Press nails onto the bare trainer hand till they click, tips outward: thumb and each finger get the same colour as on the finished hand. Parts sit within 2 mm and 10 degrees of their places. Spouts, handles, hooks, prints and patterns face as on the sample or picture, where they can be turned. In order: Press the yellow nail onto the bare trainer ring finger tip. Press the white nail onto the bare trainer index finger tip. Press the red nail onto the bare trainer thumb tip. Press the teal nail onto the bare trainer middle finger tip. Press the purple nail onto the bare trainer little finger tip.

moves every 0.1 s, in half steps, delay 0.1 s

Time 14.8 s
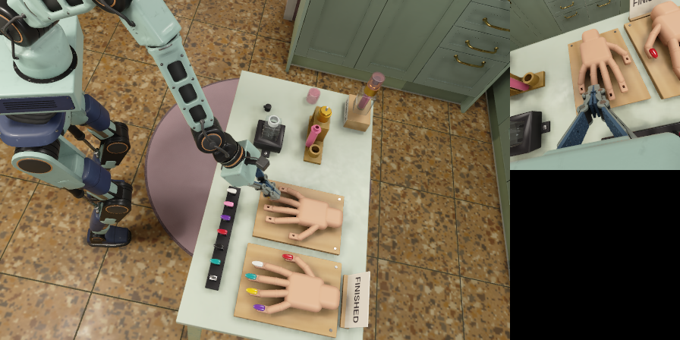C561 R542747360564576487480500402000e457621396

R498482501
R490474501
R475476502
R459486505
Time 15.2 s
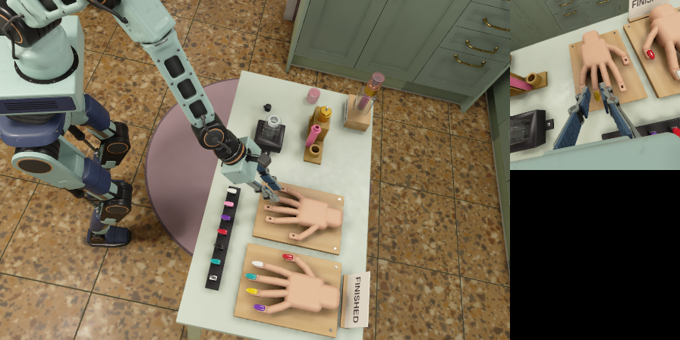C561 R540743361563577487480500402024e453618395

R445490505
R430494506501498502500e473472507
R422498507e472474503
R425502503e476478504
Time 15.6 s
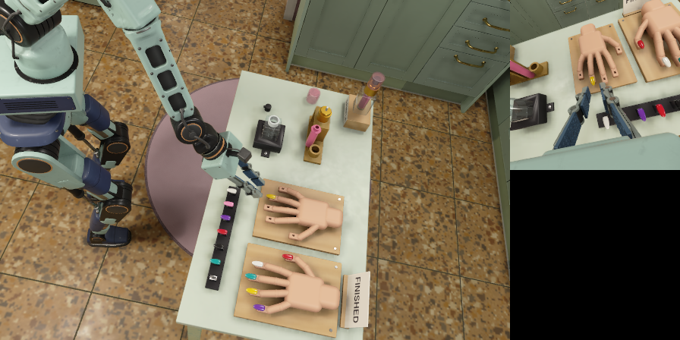C561 R527741362562577488481500402024e448612398

R441504505e482486504
R457508504e490494501
R473508502e496498499
R488508502
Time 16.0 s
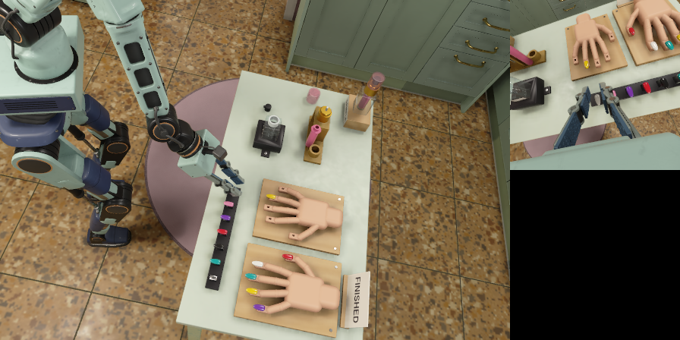C561 R516742363562577488481500402024e444608399

hold
hold
hold
R504512501
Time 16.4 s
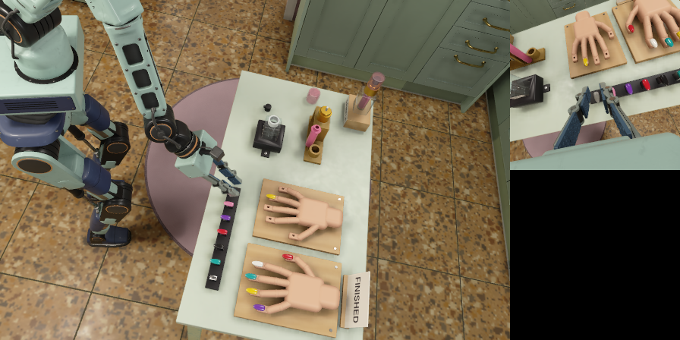C561 R515742363562578488481500402024e444609398

R505522503
R504522501
R500514500
R500508500
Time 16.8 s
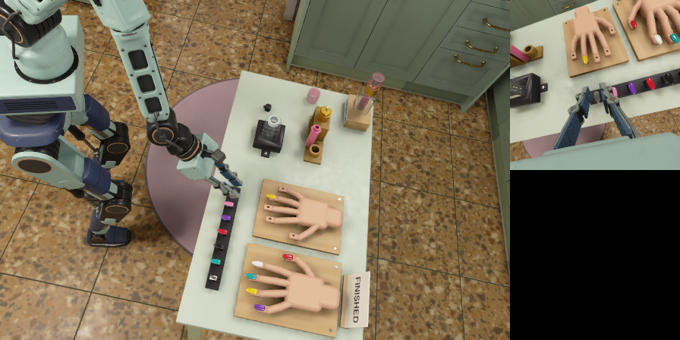C561 R515746363562578488481500402024e447611398

R500506500
R500504500
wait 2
R501500502500500500476
hold
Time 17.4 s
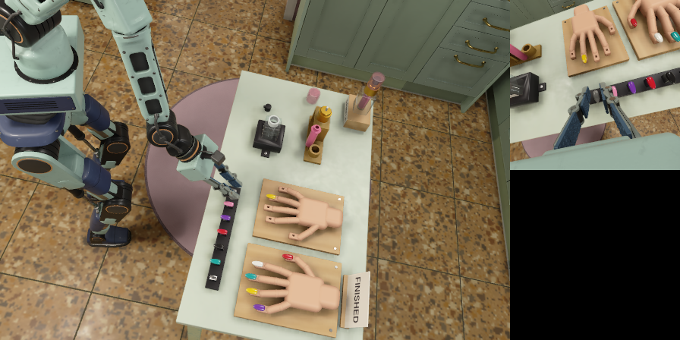C561 R515747363562578488481500402024e449612398

R500500500
hold
hold
hold
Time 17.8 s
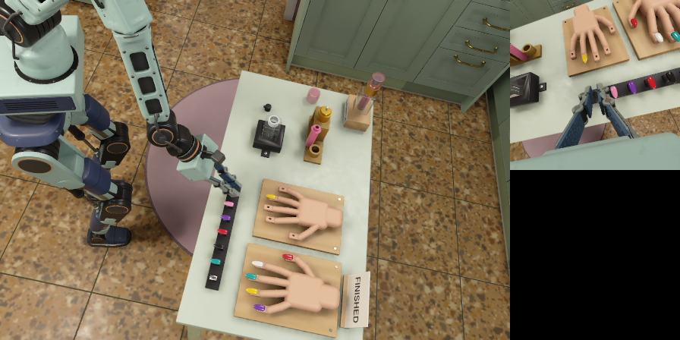C561 R515747363562578488481500402012e449612398

hold
hold
R500490500
R501480497
R506474492
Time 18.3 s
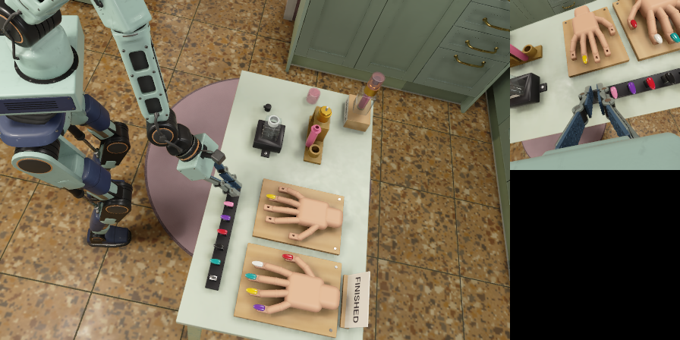C561 R515746363562578488481500402012e448611398

R516472484
R529480472
R541490464
R550496452
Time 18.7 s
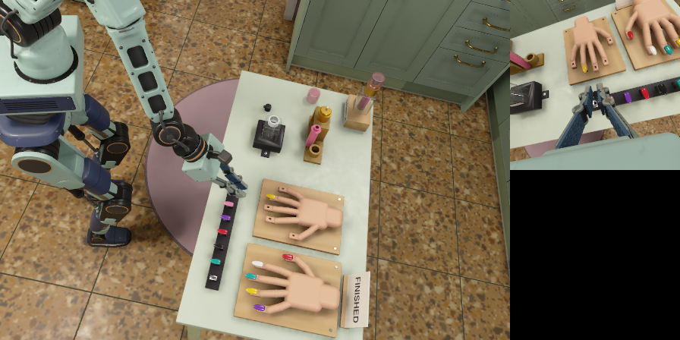C561 R520741359562578488481500402012e445609397

R552500447
R549502450e501530451
R541506459
R529510472
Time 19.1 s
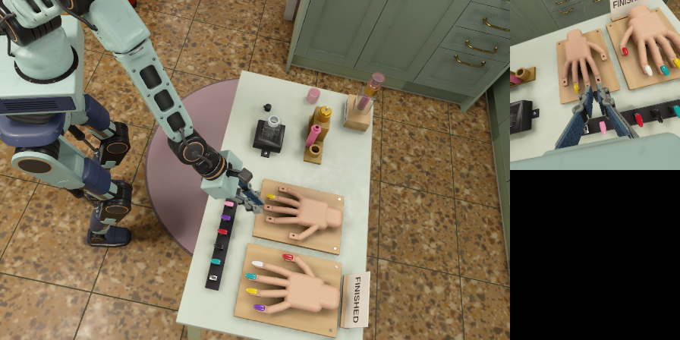C561 R531742348562578488481500402012e445615387

R518512484
R510508491
hold
hold
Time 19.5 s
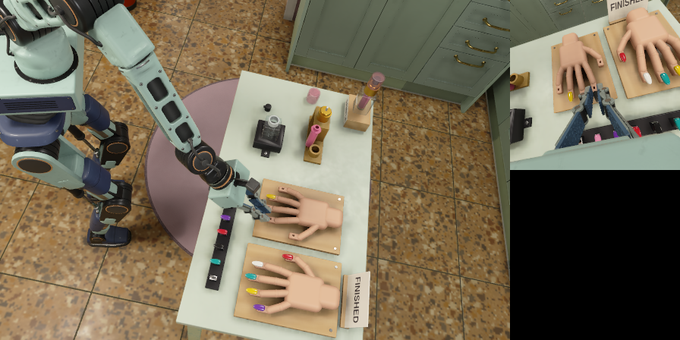C561 R534744345562578488481500402012e446619383

hold
R515502499
R527504498
R525508500
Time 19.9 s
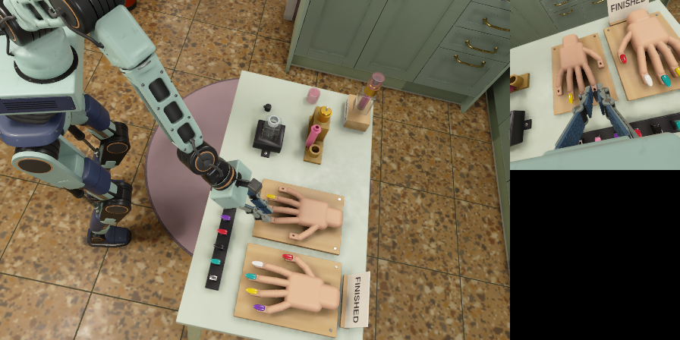C561 R536744345562578488481500402012e447620383

R516508499
R510508499
R504510499
R500512500
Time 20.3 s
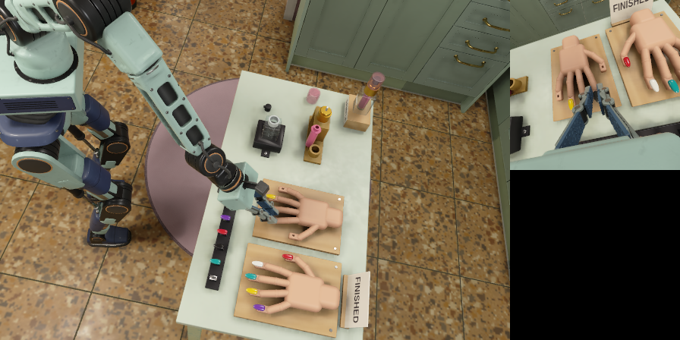C561 R540746345562578488481500402012e449623382

R500512500
hold
hold
hold
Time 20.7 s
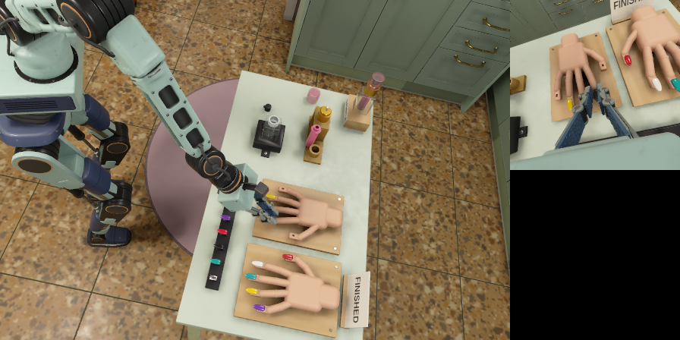C561 R540748345562578488481500402012e450624382

R499502498500500500510
R499502498498500501507
hold
hold
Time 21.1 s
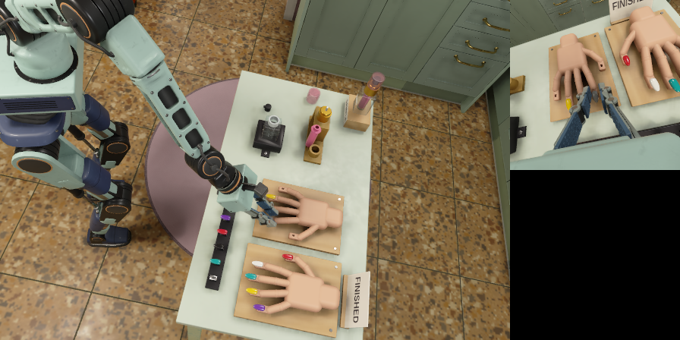C561 R539748344562578488481500402019e450624382

R503496501
R503488501
R502482499
R500484500
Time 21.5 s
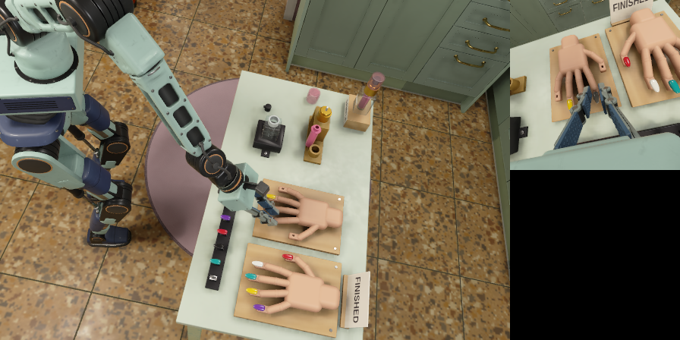C561 R540746344562578488481499402019e450623382

R501494502500500500481
R501502502
R501508502
R500514500e499510490
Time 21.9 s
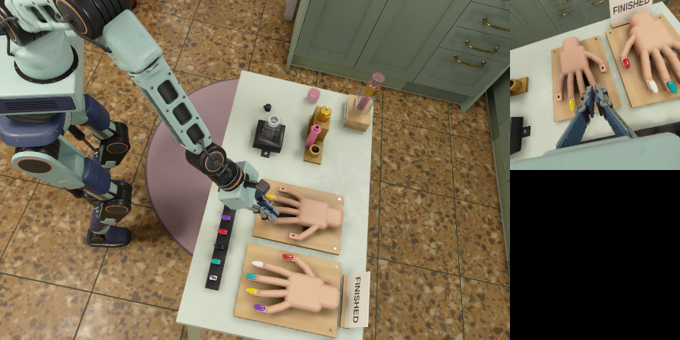C561 R540745345562578488481499402000e449622382

R500520500e503514489
R499524498e511516494
R499532498e518520498
R501546497e523526499
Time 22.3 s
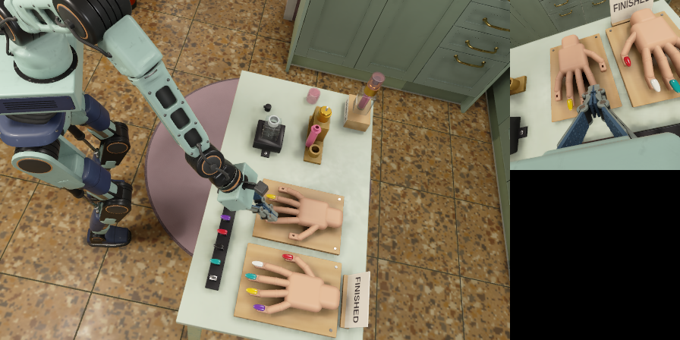C561 R540747345563577488481499402000e449624381

R501552497e522528497
R501554497502500506500e518526496
Re517526494
hold
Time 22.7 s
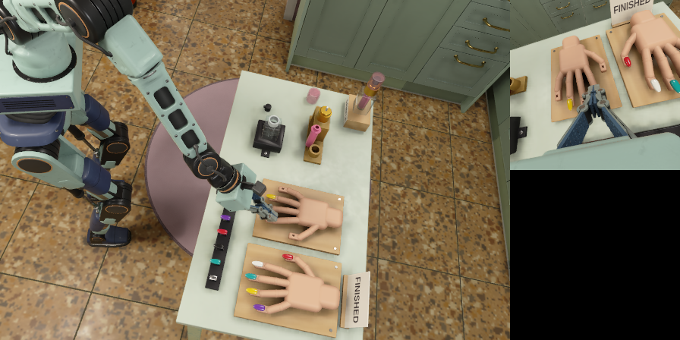C561 R540747345564576488482500402000e451625382

hold
R501534497
R501516497502502508518
R499498498
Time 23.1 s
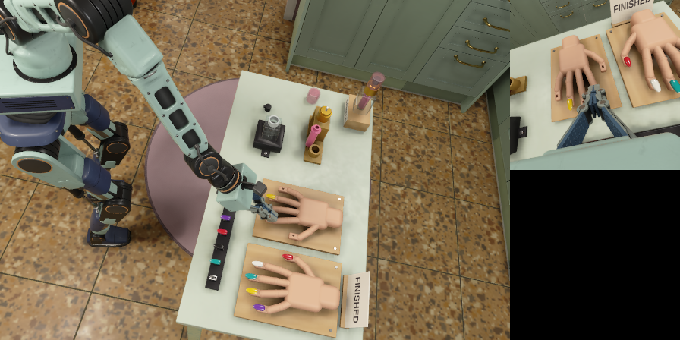C561 R540747345563577488481500402000e450624381

R497482499
R489474497
R474476492
R455484483
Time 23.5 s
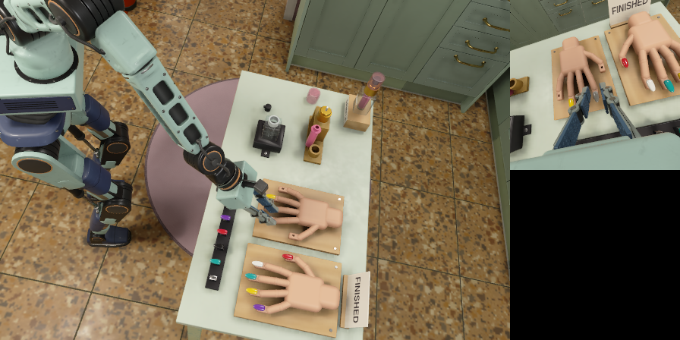C561 R538743344562578488481500402024e446621380

R438488476
R421494471499498498500
R414500467
R421502471499500498500
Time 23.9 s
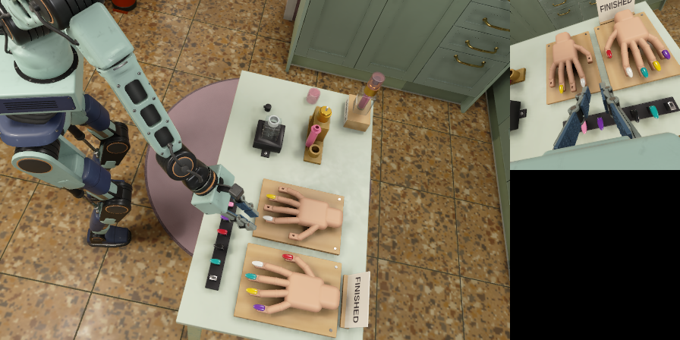C561 R523741339562577488481500402024e440616380

R432504478
R453506484
R472508490
R488508496
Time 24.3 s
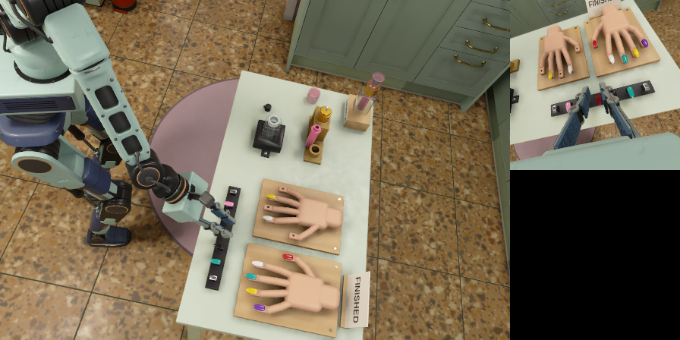C561 R510742334563577488481500402024e434614378

R495504497
hold
hold
hold
R503512501
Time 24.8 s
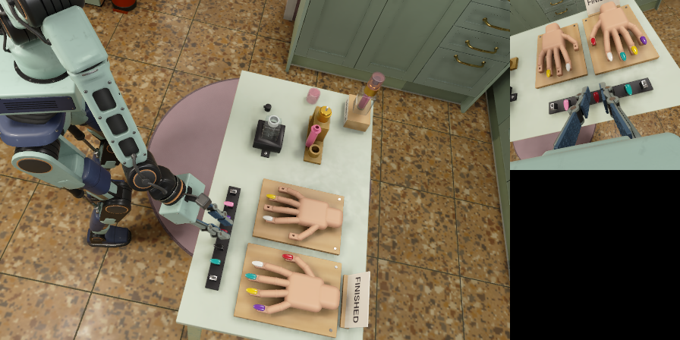C561 R509742334563577488481500402024e433614378

R503524503
R503524503e506516487
R503516501
R500510500
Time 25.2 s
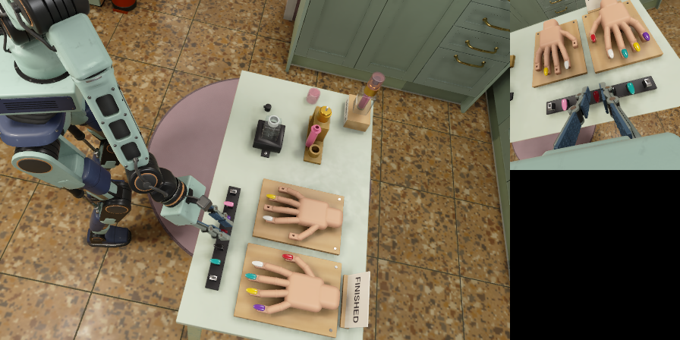C561 R510746334563577488481500402024e435616376

R500506500
hold
hold
R500500500500500500476
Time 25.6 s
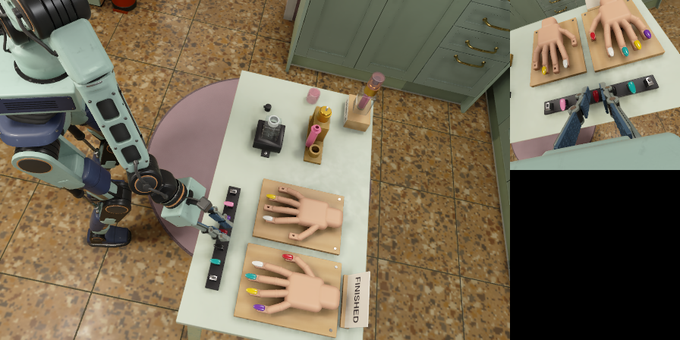C561 R509747334563577488481500402024e435617375

hold
hold
hold
hold
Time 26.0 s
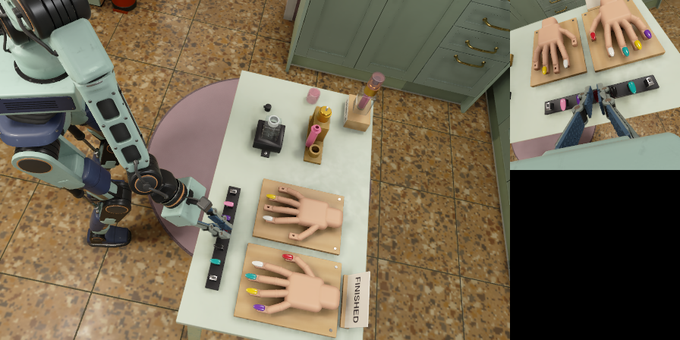C561 R510747334563577488481500402012e435617375

hold
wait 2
R500490500
R500480500
R510472499
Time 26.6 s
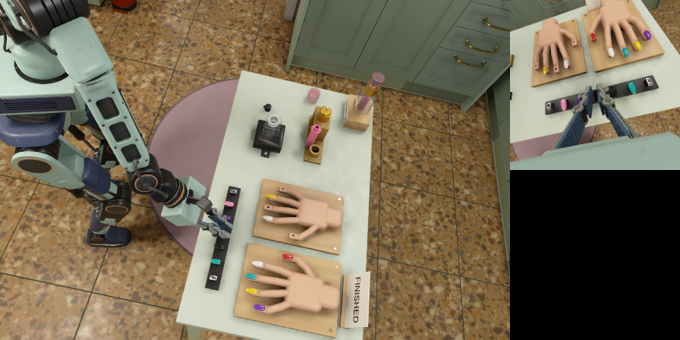C561 R510746334563577488481500402012e435617376

R525474500
R547476502
R561480501
R576488500
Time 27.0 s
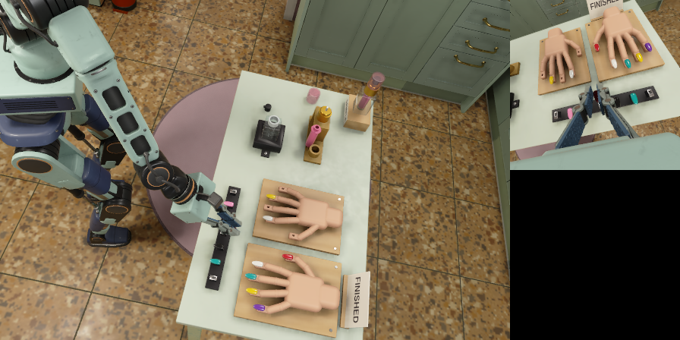C561 R516741334563577488481500402012e435615378

R589496501
R592504499
R590506500
R578510500
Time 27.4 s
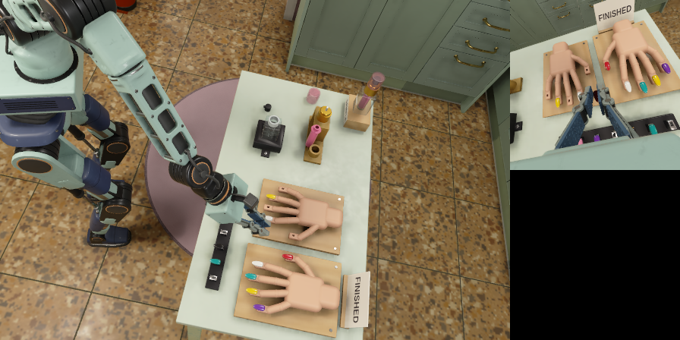C561 R535741334562577488482500402012e444620379

R565512500
R546514500
R527512500
R512508498
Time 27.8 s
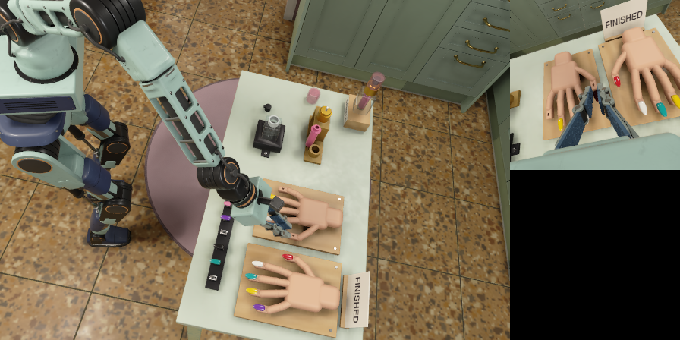C561 R548743334562577488481500402012e454628382

R506502498501500497500
hold
hold
hold
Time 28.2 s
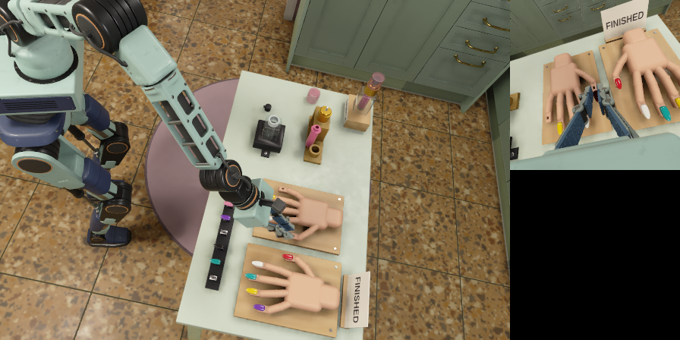C561 R549744334563576488481500402012e455629382

R515502499
R527504500
R527506500
R518506498
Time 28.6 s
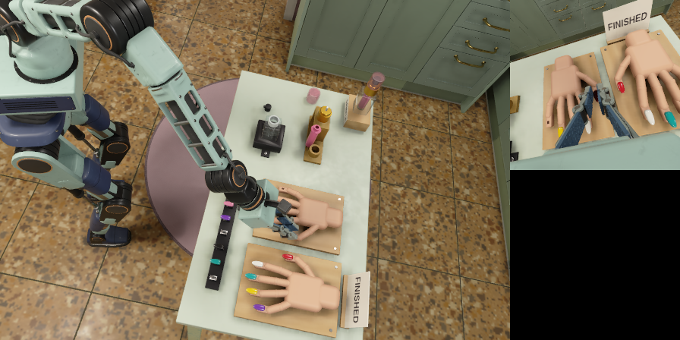C561 R553745334563577488482500402012e457631383

R508508498
R504510499
R500510500
R500512500
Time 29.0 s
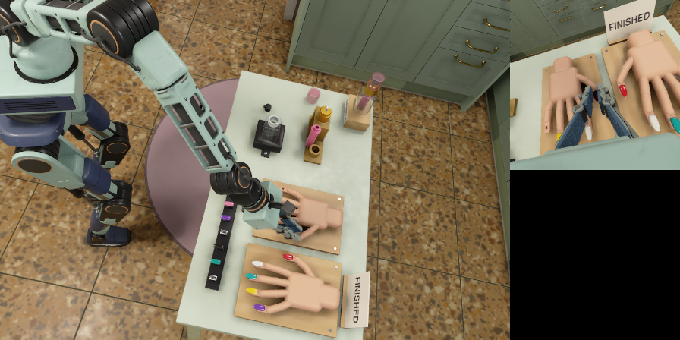C561 R554747334563577488481500402012e459634383

hold
hold
hold
R500502500500500500510
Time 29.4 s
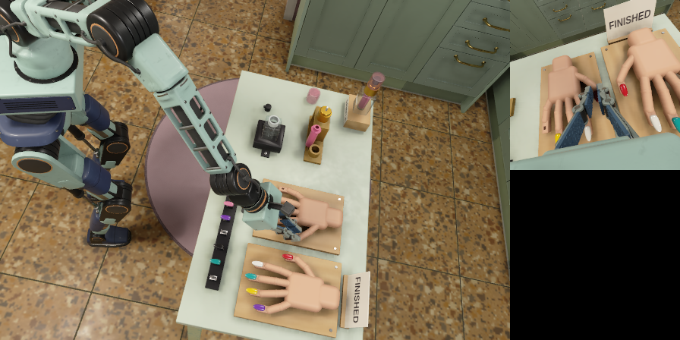C561 R554748334563576488481500402012e459635382

R500502500500500500507
hold
R500500500
R500494500
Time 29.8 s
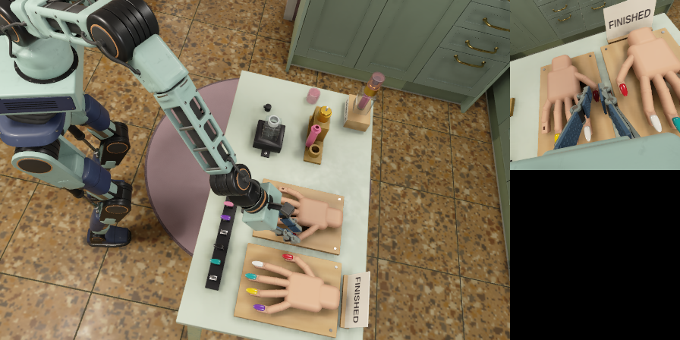C561 R554748334563576488481500402019e459635382

R502484499
R502482499
R500486500
R500494500500500500481
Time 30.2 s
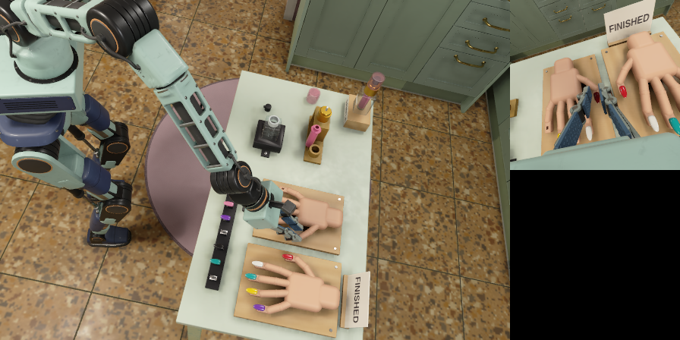C561 R555745334563576488481500402019e459633383

R500500500
R500508500
R500514500
R500520500
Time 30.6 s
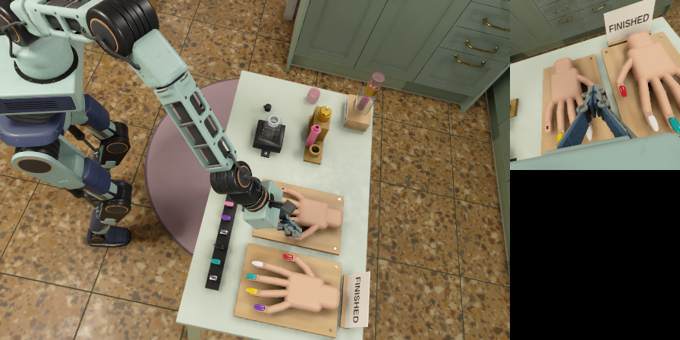C561 R554746334563576488481500402000e459633384

R500526500
R500538500
R500552500
R500560500
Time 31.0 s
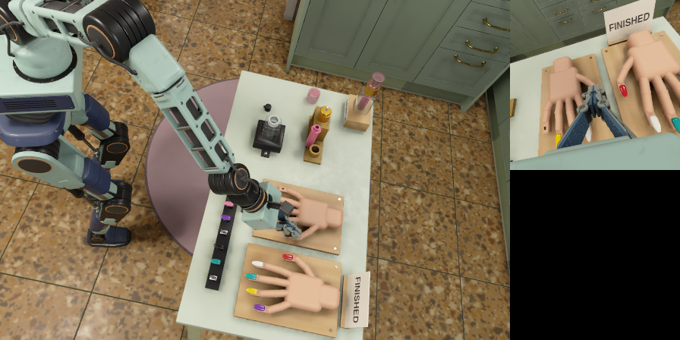C561 R554747334565575488481500402000e458635381

hold
R500562500
hold
hold
R502538499
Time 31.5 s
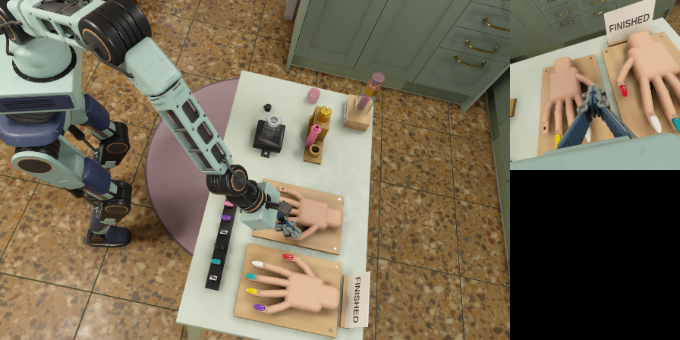C561 R554747334566574488482500402000e458636380

R502516499502502508518
R500498500
R497484499499500504500
R489476497
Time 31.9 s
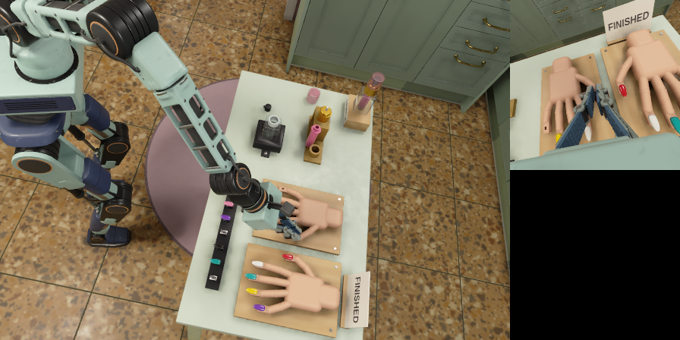C561 R554746334563576488481501402015e459634383

R476474491e479474494
R454480481
R439484476
R426490472
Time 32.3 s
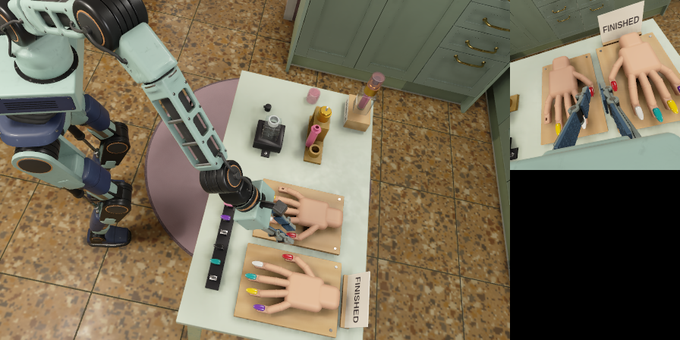C561 R547741331563577487481500402024e455629382

R415494467
R410498464
R410502464
R413502465
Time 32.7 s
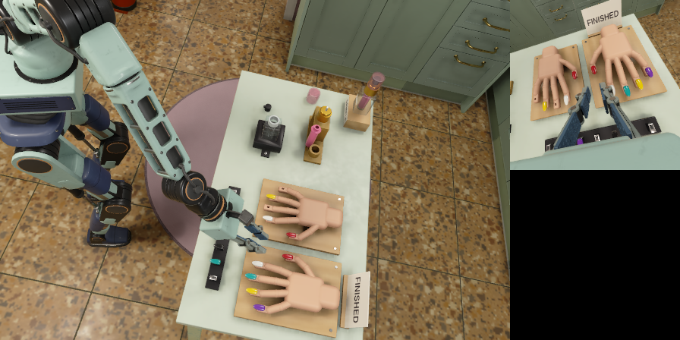C561 R528740324563577487481500402024e444623376

R415504465501500502500
R423506470
R435510475
R456510481
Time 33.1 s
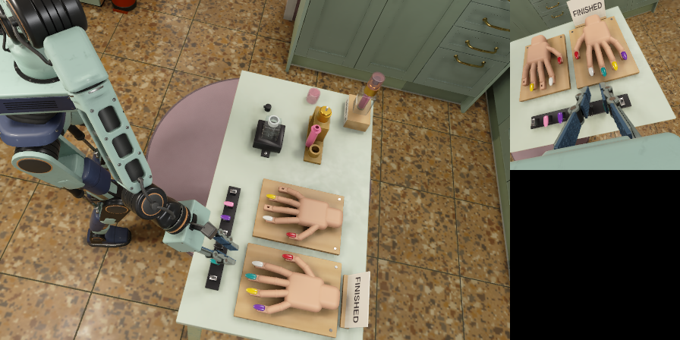C561 R511741317563577488481500402024e435620372

R475508489e484504489
R488508496
R493504498
hold
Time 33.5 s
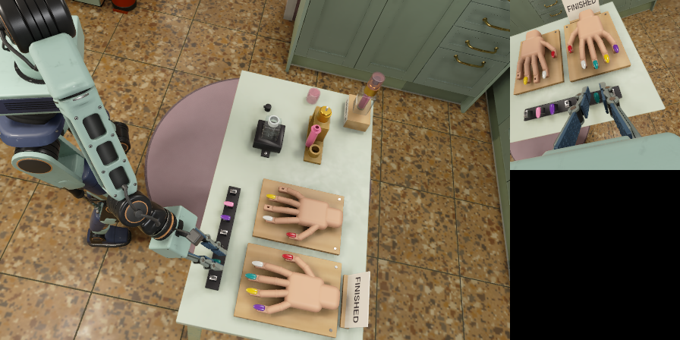C561 R505742315563577488481500402024e431620370

R500500500
hold
hold
R503512501
R503522503
